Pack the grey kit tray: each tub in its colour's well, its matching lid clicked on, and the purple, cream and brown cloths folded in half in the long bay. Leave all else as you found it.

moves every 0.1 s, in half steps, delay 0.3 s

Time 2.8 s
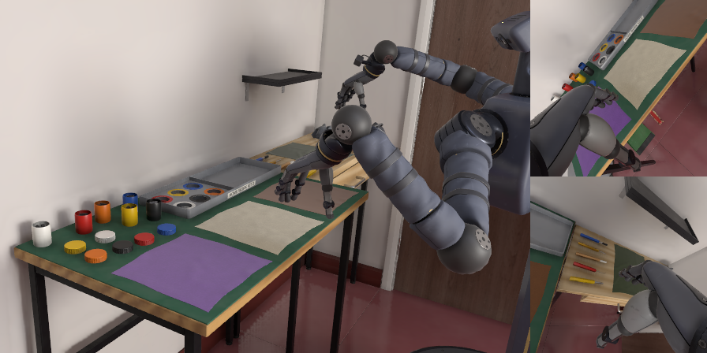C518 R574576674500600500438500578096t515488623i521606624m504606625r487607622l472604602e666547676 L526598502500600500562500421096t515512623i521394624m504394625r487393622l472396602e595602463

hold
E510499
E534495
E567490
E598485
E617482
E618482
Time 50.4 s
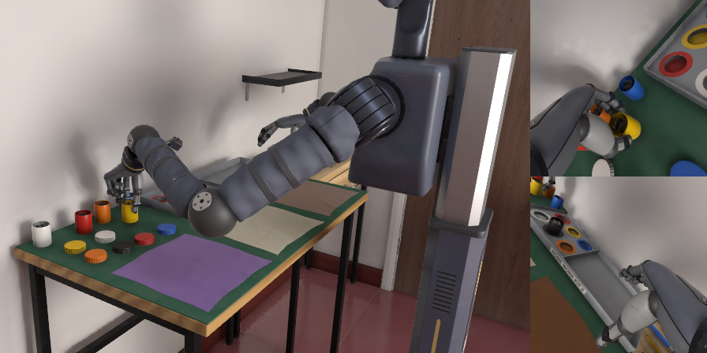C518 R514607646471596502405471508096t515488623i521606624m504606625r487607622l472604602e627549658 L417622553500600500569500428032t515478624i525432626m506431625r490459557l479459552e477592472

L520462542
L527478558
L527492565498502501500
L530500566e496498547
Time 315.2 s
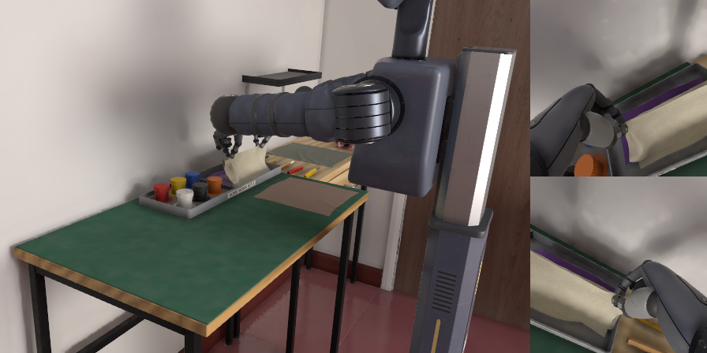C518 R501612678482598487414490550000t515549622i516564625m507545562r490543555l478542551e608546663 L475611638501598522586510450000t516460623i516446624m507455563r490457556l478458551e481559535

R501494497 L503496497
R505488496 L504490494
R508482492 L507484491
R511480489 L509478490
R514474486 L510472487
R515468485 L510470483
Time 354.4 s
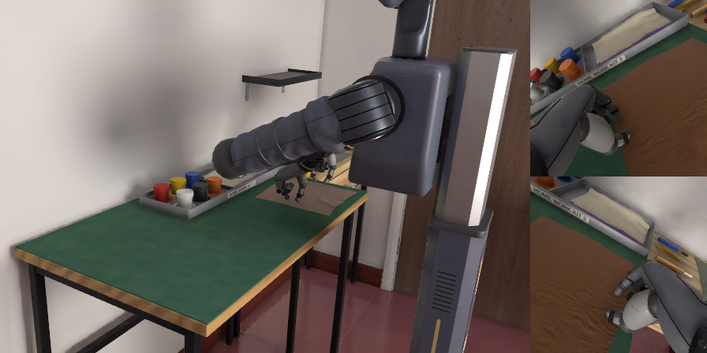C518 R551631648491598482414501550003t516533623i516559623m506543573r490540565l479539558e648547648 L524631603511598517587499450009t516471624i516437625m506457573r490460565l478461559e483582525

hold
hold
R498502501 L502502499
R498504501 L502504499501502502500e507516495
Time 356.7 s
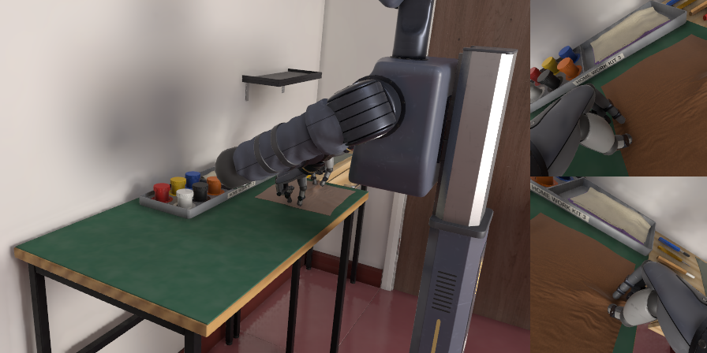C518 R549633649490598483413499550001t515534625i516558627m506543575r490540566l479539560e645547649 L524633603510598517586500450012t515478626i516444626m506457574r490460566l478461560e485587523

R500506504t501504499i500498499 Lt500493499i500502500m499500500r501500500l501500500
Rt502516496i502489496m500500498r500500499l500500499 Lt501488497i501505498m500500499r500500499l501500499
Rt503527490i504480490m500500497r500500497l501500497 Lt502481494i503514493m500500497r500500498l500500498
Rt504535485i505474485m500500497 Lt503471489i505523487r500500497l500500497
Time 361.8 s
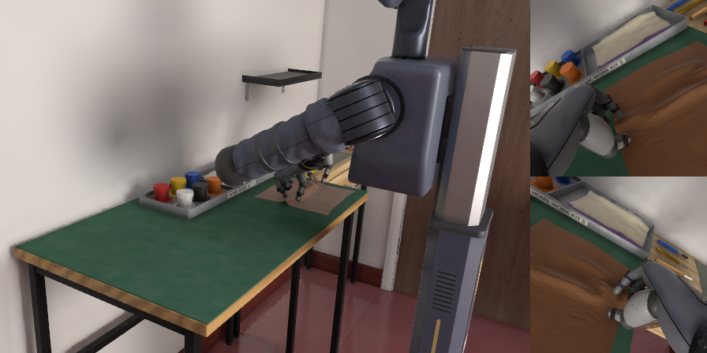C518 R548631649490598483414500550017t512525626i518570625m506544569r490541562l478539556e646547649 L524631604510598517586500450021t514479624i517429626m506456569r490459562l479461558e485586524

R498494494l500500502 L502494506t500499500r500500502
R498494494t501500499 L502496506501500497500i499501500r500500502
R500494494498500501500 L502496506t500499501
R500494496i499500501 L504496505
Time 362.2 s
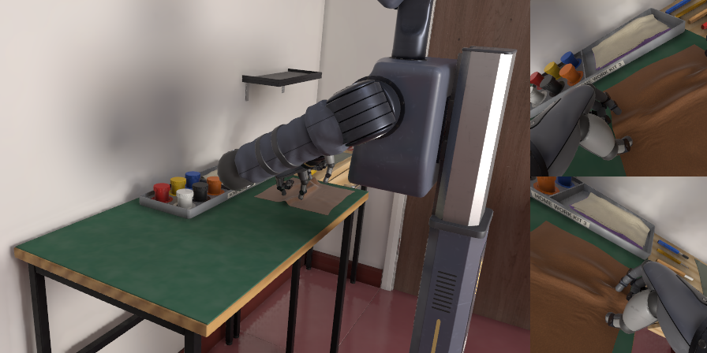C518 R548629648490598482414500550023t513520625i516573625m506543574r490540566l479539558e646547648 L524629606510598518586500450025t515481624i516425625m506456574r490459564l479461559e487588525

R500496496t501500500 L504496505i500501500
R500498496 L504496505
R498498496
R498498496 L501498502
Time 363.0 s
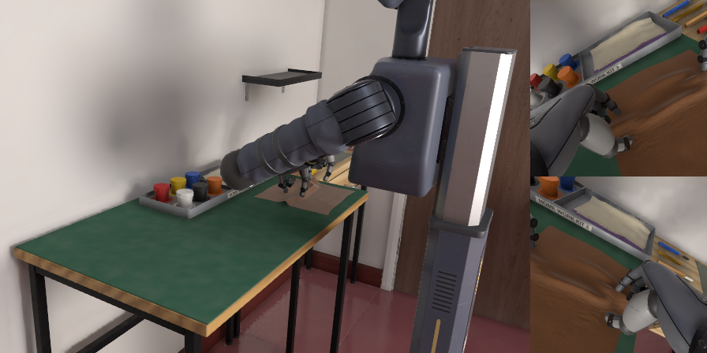C518 R548628646489598481414500550023t515520624i515574626m506543574r490540566l478539560e647547648 L526628607511598518587500450024t515480625i515426625m506456574r490459566l479461559e488588526

R499500498498500501500t500503499i500496499 L503500501502500499500t500496499i500503499
R500502496496500502500t501512498i501488498m500500498r500501498l500500498 L506500504504500498500t501487498i501512498m500500498r500500498l500500499
R500502494494500502500t500504500i500496500m500501500r500501500l501500500 L509502507505500496500t500495499i500504499m500500499r500501500l501500500
R499504492493500505500t501512498i501489498m500500498r500500498l501500499 L510504509507500495500t501488497i501512497m500500498r500500498l500500499
R496504491492500506500t499496501i499504501m500500501r500500501l500500501 L511504511509500496500t499505501i499496501m500500501r500500501l500500501
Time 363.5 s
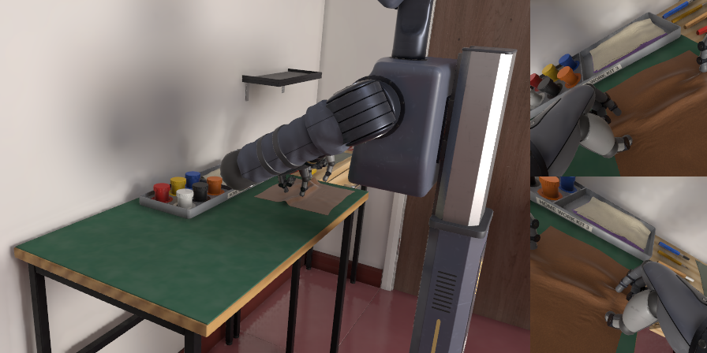C518 R548628646489597480414500550020t515522624i515571625m506543574r490540566l478539560e647547648 L526628608511597519587500450020t515478624i515428625m506456574r490459566l479461559e488588526

R495506489490500506500 L512506512511500495500
R497506488490500506500l500500501 L514506514512500493500m500500502
R497506488490500506500 L514508514510500494500
R498512490492500506500 L510512509509500496500t501501500
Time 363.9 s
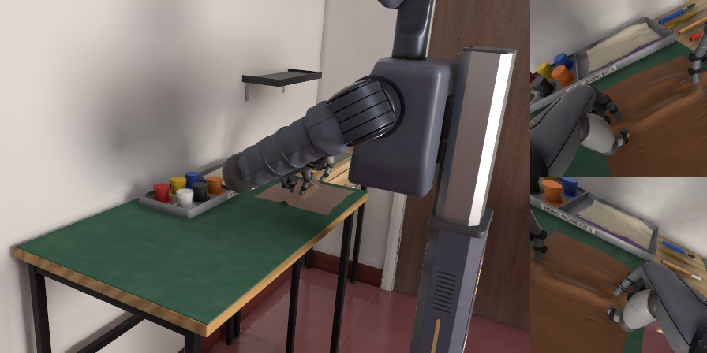C518 R547629644486596475414500550011t515528624i516566625m506543573r490540565l479539559e647546648 L528629610515596525586500450011t515472623i515434624m506456573r490460565l479461559e489590526

R498518494 L507518506506500498500t501500500e511520491
R499518498498500501500 L502518504e515524489
R500512500 L501512502e513520490
R500508500 L500508500
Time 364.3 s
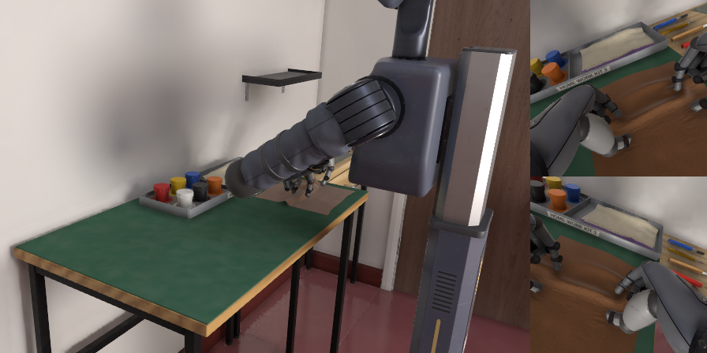C518 R546632641482593468413500550017t514524624i515570626m506544574r490541566l479539560e646547649 L531632613518593532586500450018t515476624i515430625m506456574r490460566l479461560e492594524

R500506500 L499506498
L499506498
R500504500t501500500
hold
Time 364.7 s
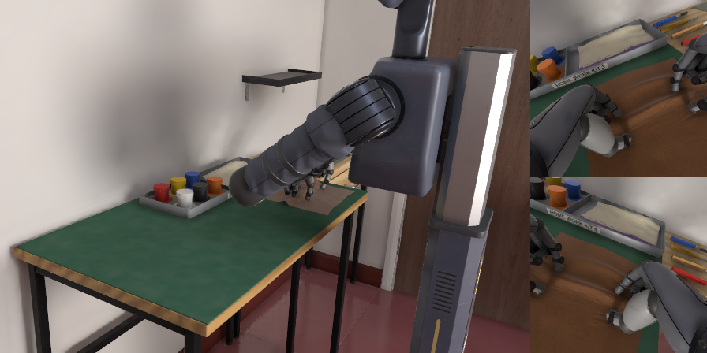C518 R546634641481593468413500550017t514524624i515570626m506544574r490541566l479539560e644547650 L531634613518593532586500450018t515476624i515430625m506456574r490460566l479461560e493597523

Lt499500500
hold
hold
Lt499498500
Lt499489501
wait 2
R500504500 Lt500492499
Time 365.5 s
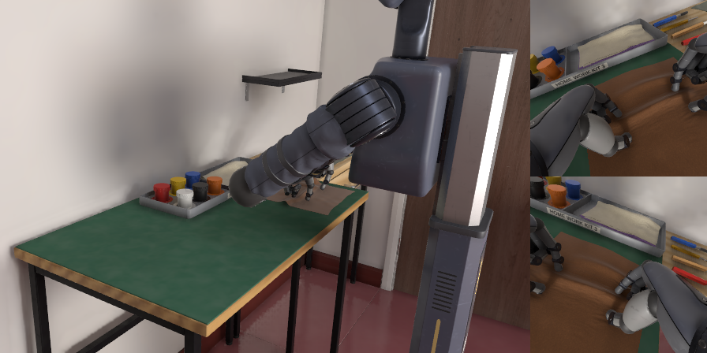C518 R546634641482593468413500550017t515524624i515570626m506544574r490541566l479539560e644547650 L531634613519593532586500450017t516476624i515430625m506456574r490460566l479461560e493597523

Rt502500501
hold
Rt502499501
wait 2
Rt502512500
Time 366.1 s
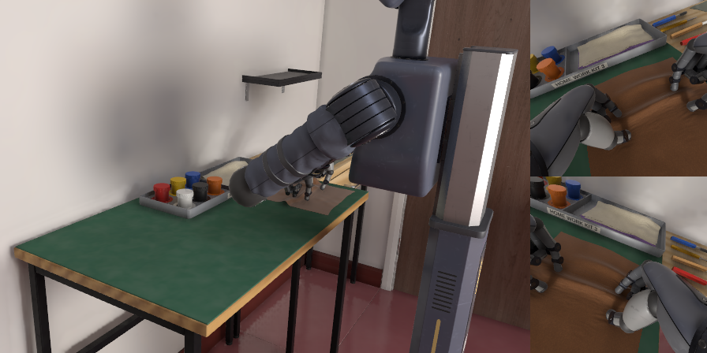C518 R546634641482593468413500550017t514524625i515570626m506544574r490541566l479539560e644547650 L532633613519593532586500449012t516471626i515430625m506456574r490460566l479461560e493597523

hold
hold
hold
hold
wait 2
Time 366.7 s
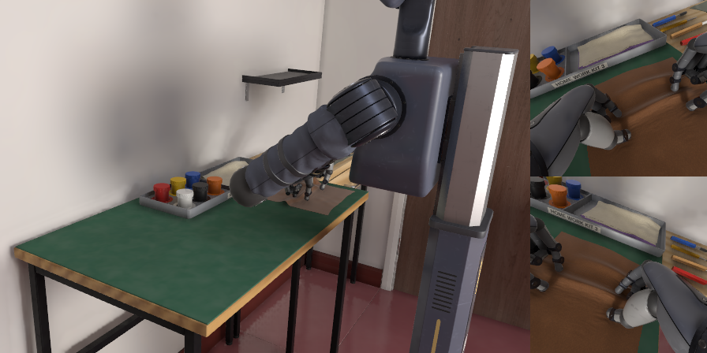C518 R547633641482593468413500550014t514528626i515570626m506544574r490541566l479539560e644547650 L532633613519593532586500450011t516470626i515430625m506456574r490460566l479461560e493597523

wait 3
R497506503497500499500 L494506502499500498500
R495506504497500497500 L494506502498500494500
R495506504498500494500 L494504502495498493500
R497504503t502507499 L494504502496498495500
R501502502498500496500 Lt500496499
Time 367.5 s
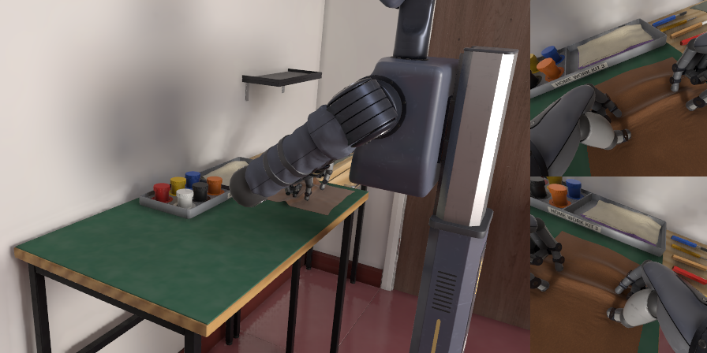C518 R547633641483593466413503550012t514529626i515570626m506544574r490541566l479539560e644547650 L532633613520593531586498449011t516470626i515430625m506456574r490460566l479461560e493597522

L500504500499500498500
R500504500t500501500 Lt500499500i500499501
hold
hold
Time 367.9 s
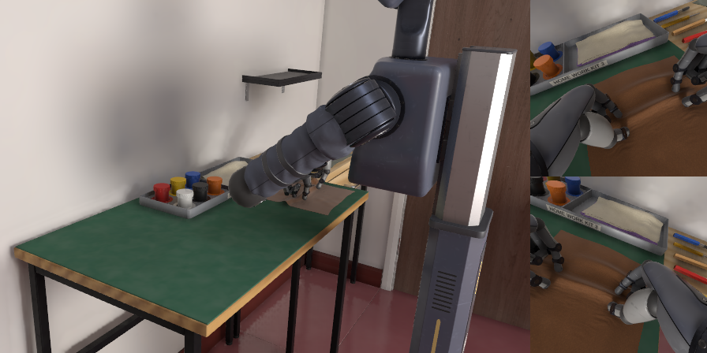C518 R546634641486593466413505550004t517537625i515568625m506544574r490541566l479539560e643547651 L531633613523593530587495450006t515465625i515432625m506456574r490460566l479461560e493597522

R500502500498500501500 L500502500501500502500
R500502500501500502500 L500502500502500504500
R498500501502500504500 L499500503502500504500
R498500501502500506500 L499500503502500504500
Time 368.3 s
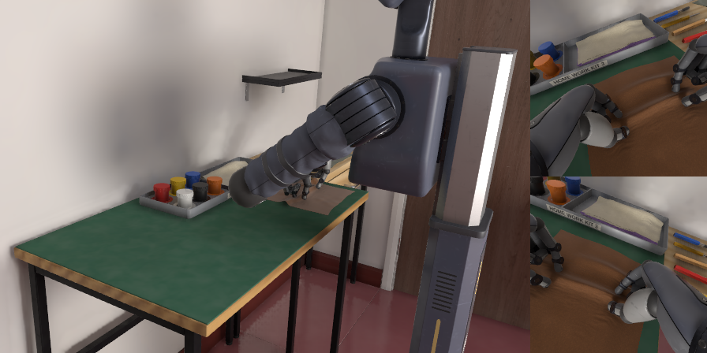C518 R546634641486593466413505550003t517538625i515568625m506544574r490541566l479539560e643547651 L531633613523593530587495450005t516464625i515432625m506456574r490460566l479461560e493597522

hold
R500498500
hold
hold
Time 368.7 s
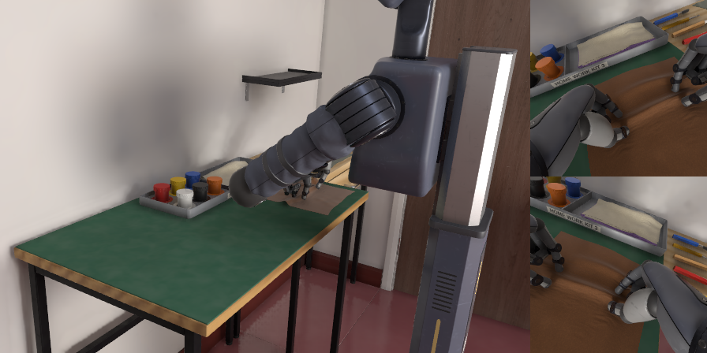C518 R546634641483593466413502550003t517538625i515569625m506544574r490541566l479539560e644547650 L531633613520593531587498450005t516464625i515431626m506456574r490460566l479461560e494597523

R498500501t498504500i500495500 Lt500494499i500505500
Rt498505500 L498500501t500493499i500506500
R494500502i500494500 L496500502i500507500
R493500503t499503500i500494500 L494500502501500502500t499495500i500507500
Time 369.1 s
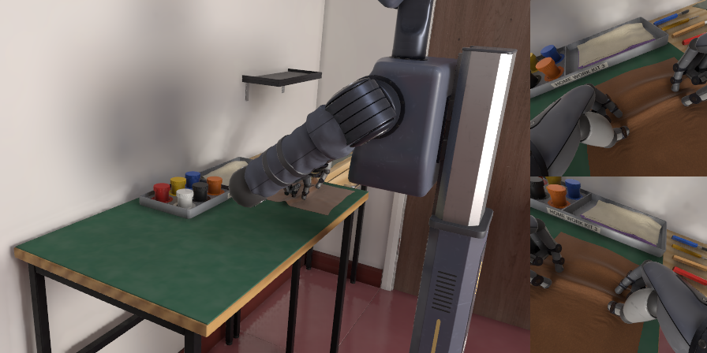C518 R546633641483593467413502550003t517538625i515569626m506544574r490541566l479539560e644547650 L531633614520593531587498450005t516464625i515431626m506456574r490460566l479461560e494597523

R494500502503500501500t500505500i501494500 L494500502t499496500i500507500
R496500502i501494500 L496500502i501507500
R498500501t500505499i501494500 Lt500497500i501507500
Ri501493500 Li501508499
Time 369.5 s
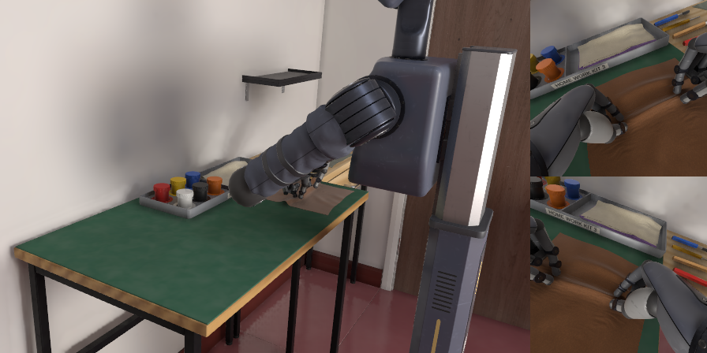C518 R545633642483593467413502550000t515542625i515562626m506543574r490541566l479539560e643547651 L530633614519593531587499450000t515457625i515440626m506456574r490460566l479461560e493597523

Ri501493499 Li501509498
Ri501491498 Lt501495499i501506499
Ri501492498 Lt501489497i502510497m500500499r500500499l500500499
Ri501492498 Lt501487496i502511497m500500497r500500497l501500497
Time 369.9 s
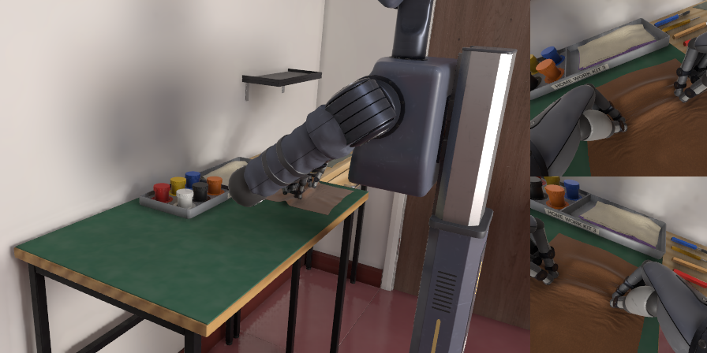C518 R544633642482593468413501550000t515544625i516557627m506544574r490541566l479539560e642547651 L530633614519593531587499450000t515456625i516445627m506456574r490460566l479461560e493597523

R500500500t501508498i501493498 Lt501488496i501509497m500500497
Rt501514495i502489496m500500498r500500498l500500498 Lm500500497r500500497l501500497
Rt502520493i503484494m500500497r500500497l501500497 Li501510497m500500497r500500497
Rt502520493i503483493m500500497r500500497 Lm500500497r500500497l500500498
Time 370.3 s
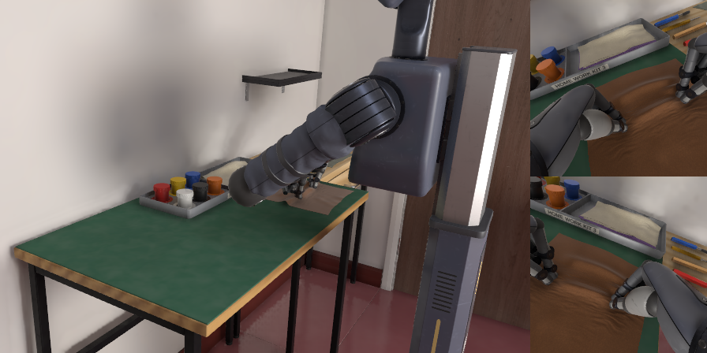C518 R545633642482593468413501550000t515542626i517553626m506544574r490541566l479539560e642547651 L530633614519593531587499450000t515456625i517446626m506456572r490460563l479461557e493597523

Rm500500497r500500497l501501497 Lt501489497m500500497r500500497l500500498
Rm500500497r500500497 Li502511496m500500497l500499498
Rt503512495i494492496m500500497r500500497l500500498 Lt501489497i501510497m500500497r499499498
Ri494494497m500500497r500500497l500500498 Ll500499499
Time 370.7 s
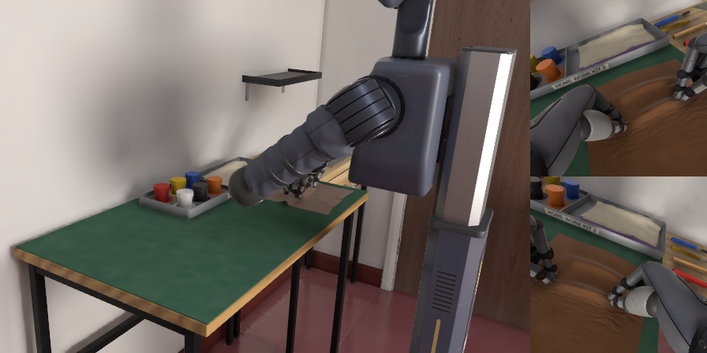C518 R545633642482593468413501550000t514549624i525549625m506544571r490540563l479539557e642547651 L530633614519593531587499450000t514456625i516446626m506456569r490460560l479461555e493597523

Rt504510496i497492496m500500497l500500498 Li502510497r500498499
Ri501490496m500500497r500501497l500501498
Rm500500497l500501498
Lt501488496
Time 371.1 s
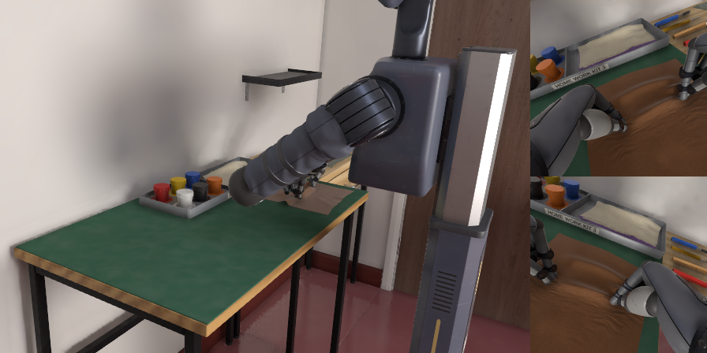C518 R545633642482593468413501550000t507551622i518546624m506547568r490540559l479540553e642547651 L530633614519593531587499450000t514456625i516446626m506455566r490459558l478459553e493597523

Ri502489495r500501499l500501499 Li501511496m500500499l500499499
Lm500500498r499500499
Ri502489495r499501499 Lt501489497i501510497m500500499
Rr499501499
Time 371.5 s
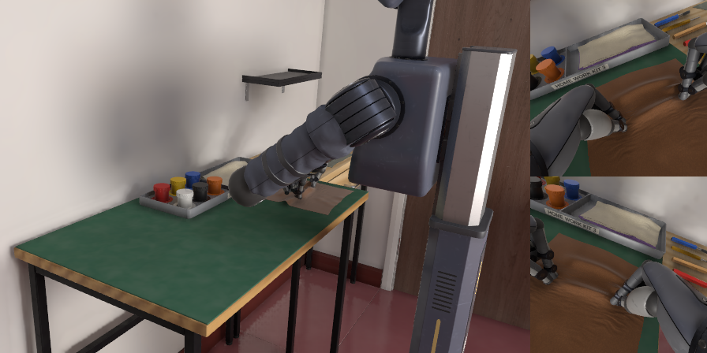C518 R545633642482593468413501550000t507551622i517546624m506548567r490541557l478541551e642547651 L530633614519593531587499450000t514456625i517446626m506455565r490458558l479459553e493597523

Lm500500501r500500501
Rr500501500 Ll501501501
hold
hold
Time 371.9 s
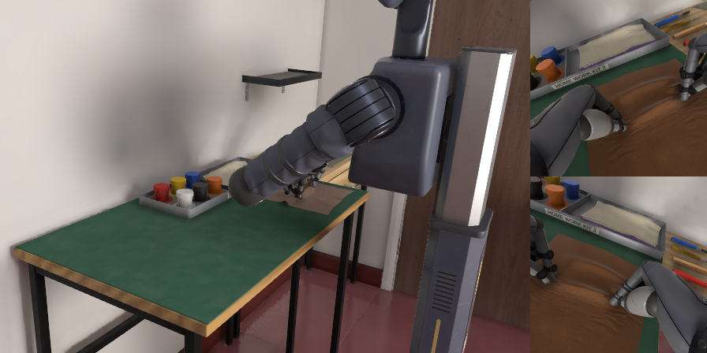C518 R545633642482593468413501550000t507551622i518545623m506548567r490543556l478542551e642547651 L530633614519593531587499450000t514456625i516447626m506455565r490458558l478458552e493597523

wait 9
R500494500 L500494500
R500488500 L500488500
R500486500 L500484500m500501500
R500486500 L500486500t502487496i502512496r500500499l500499499
Lt502485495i502513495m500500499r500499498
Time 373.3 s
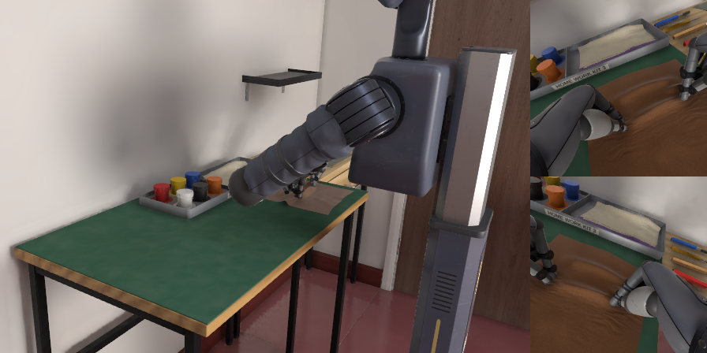C518 R545632642482593468413501550000t507551622i518545623m506548567r490543556l478542551e643547651 L530632614519593531587499450000t514456625i516447626m506455565r490458558l479459553e493596523

Rt508493502i499506502m501497500r500499502l501499502 Lt501500499i500502499m500501501r500500501l500500501
Rt507492501m501496502r500498505l501498505 Lm500501505r500501504l501502504
Ri500506502m500497504r500498507l501498506 Lm500501507r500502506l501502505
Rt506498500i501502501 Lt501492497i501510497m500500501r500500501l500500501
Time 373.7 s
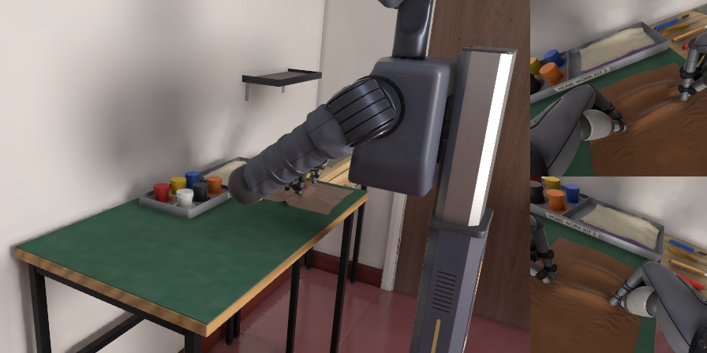C518 R545630642482593468413501550000t507550623i518545623m506547567r490543556l478542551e644546650 L530630614519593531587499450000t514456625i516446626m506455564r490457557l478458552e493596523

Rt506499501r500500502 L499498498t501495498i501506498
R495498504t505495502i500507503m500500502r500500501 L498498494t501506500i500495501m500500499r500500499l501500500
R491496510504500498500t505487502i500513503m500500503r500500502l500500502 L498498490496500502500t501522501i499478501m500500504r500502503l501501503
R487494516507500497500t504484502i499518503m500500503 L497498488495500504500t500530500i499474500m500500506r500502504l500501504
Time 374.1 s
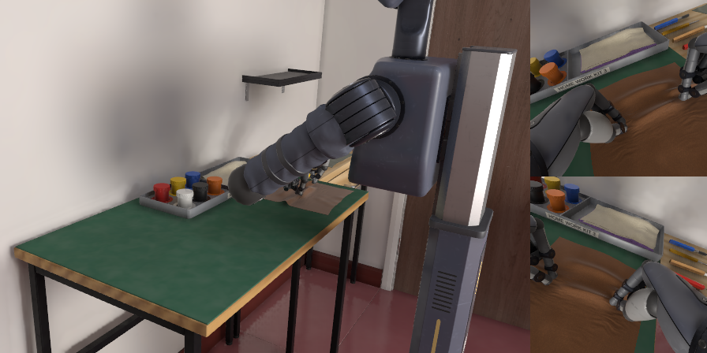C518 R545631642482593468413501550000t508548621i519545623m506544570r490541563l479539557e644546650 L530630614519593531587499450000t514458625i516447626m506456569r490459561l478460556e493596523

R485494521507500497500t504485502r500500502 L496498484495502504500t500524499i499477498m500500502l500501502
R481494527509500496500i499509500 L495498478493500505500m500500502r500500502l500500502e488490498
R476492530511500495500t501498500i499502499 L494496476491500504500
R475492532512500493500 L492494475489500505500i500498500r500499501
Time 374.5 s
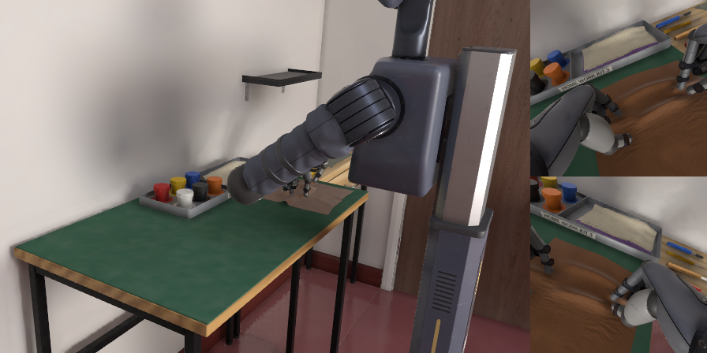C518 R543630645484594471413501550000t512536623i519557627m506544574r490541565l479539559e643547651 L529630612517594529587499450026t515482625i516425626m506456573r490460564l479461558e492596523

R474496531510500494500t502500501i499500500 L494496474490500506500
R473502529509500496500t501500501i499500500 L494496476492500506500
R474508526507500497500i499500500 L497498477492500506500
R478512520 L499504481493500503500
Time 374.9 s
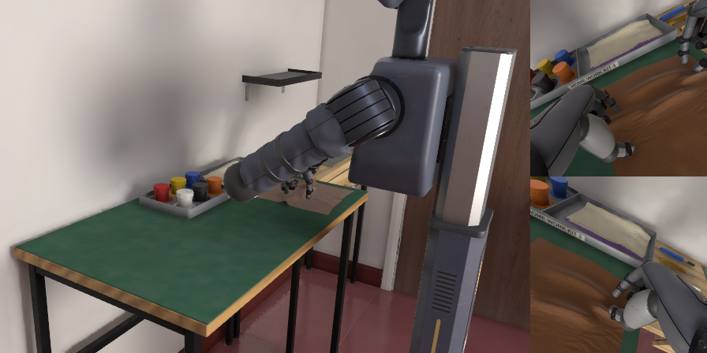C518 R538628652488597478413500550006t513532623i517562626m506544574r490541566l479539559e638547654 L528629607514596523587499450038t515489624i515417625m506456574r490460566l479461560e490594522

R485516511502500499500t501501500i499500499 L503508486494500502500
R493516505 L504510490
R497512503502502499500i499500500 L507508495
hold
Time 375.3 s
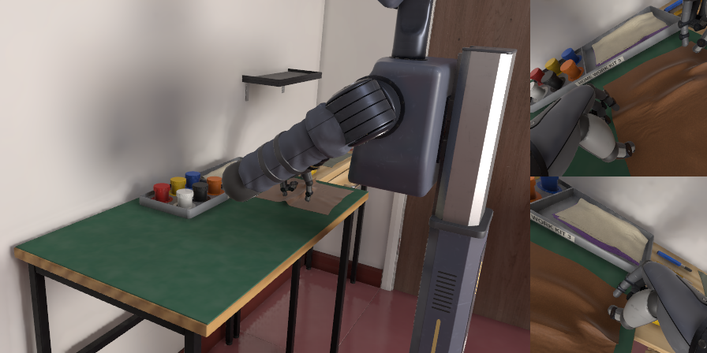C518 R532631657490598482413500550006t514532624i516562626m506544574r490541566l479539559e631548657 L527630602511598517587499450038t515490624i515416625m506456574r490460566l479461560e489594522

hold
hold
R501504497
R500506500
